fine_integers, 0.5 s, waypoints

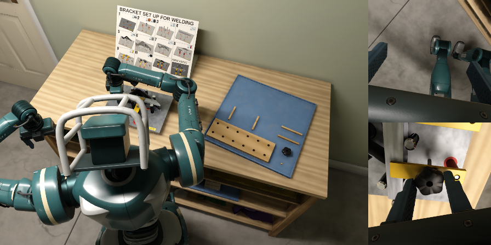R 503 -46 120, 0 0 -100, -97 22 0, 39. L 347 269 156, 0 0 -100, 0 -100 0, 110. Base. Camera -363 -70 1200, 52 -17 -84, -29 -96 1
50264,-4637,12006,-19562,24560,56,3878,34663,26932,15603,31414,0,2,11000,0,0,0

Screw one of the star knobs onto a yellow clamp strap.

50333,-4690,12012,-19599,24534,57,5378,34678,26920,15607,31416,1,-1,11000,-4,0,0
